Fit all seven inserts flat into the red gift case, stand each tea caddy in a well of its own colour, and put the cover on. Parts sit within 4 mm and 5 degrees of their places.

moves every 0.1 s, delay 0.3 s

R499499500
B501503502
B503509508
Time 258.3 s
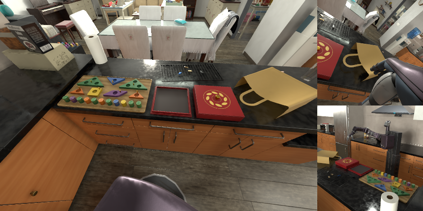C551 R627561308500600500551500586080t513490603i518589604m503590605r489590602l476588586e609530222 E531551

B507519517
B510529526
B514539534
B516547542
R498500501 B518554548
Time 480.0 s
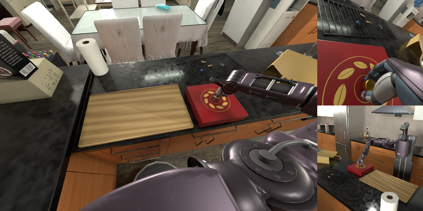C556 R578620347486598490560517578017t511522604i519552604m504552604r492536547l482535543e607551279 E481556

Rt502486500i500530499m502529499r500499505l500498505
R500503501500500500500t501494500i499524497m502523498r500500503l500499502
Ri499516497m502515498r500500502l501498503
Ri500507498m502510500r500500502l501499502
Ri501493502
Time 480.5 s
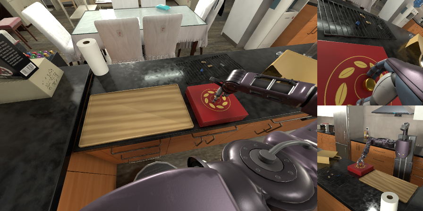C556 R579619347486599490560516578065t513503604i520583604m505579603r492534552l481533547e608551279 E481556

R499502500i501487503m501507502r500500502
R499499501i500488503m501505503r500500502l500500501
R499494501i500491502m500504503
R499488501i500496500m500503502l500501501
R499480499500500500500i500499500m499498501
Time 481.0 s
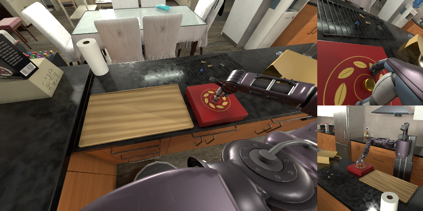C556 R579619347486599491560516578066t512502605i520581605m506582603r492534554l482532549e608551279 E481556

R500468489502500498500m499492500
R501459477504500495500m499492500
R504453464505499492500
R505452458506499490500m500497500e507472457
R504462464505500492500e503471464
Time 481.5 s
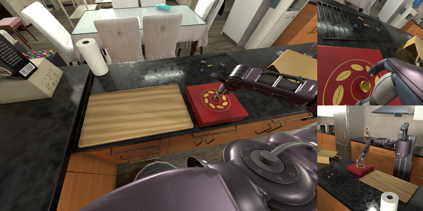C556 R579610344487599492561514578062t512502605i520575606m506580606r492534555l482533550e609547273 E481556

R502476476503500494500e500474476
R500489489501500497500e500485487
Re499493496
hold
R499500500500500500500
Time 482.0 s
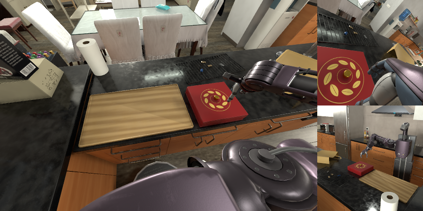C556 R582593330500600500561500579060t513502605i520576606m505576606r492534555l482533550e610536260 E481556

hold
hold
hold
hold
hold
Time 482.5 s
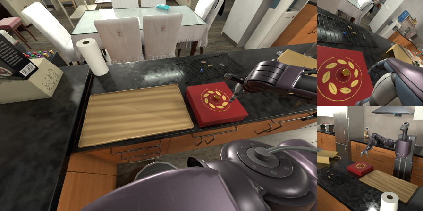C556 R581593329500600500561500579060t513502605i520576606m505576606r492534555l482533550e610536259 E481556

hold
hold
hold
hold
hold
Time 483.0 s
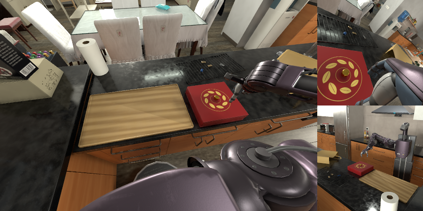C556 R581593329500600500561500579060t513502605i520576606m505576606r492534555l482533550e610536259 E481556

hold
hold
hold
hold
hold
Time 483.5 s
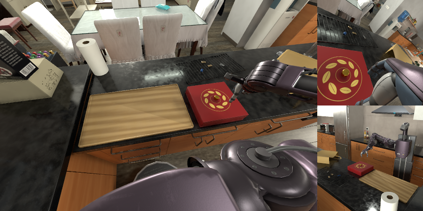C556 R581593329500600500561500579060t513502605i520576606m505576606r492534555l482533550e610536259 E481556

done
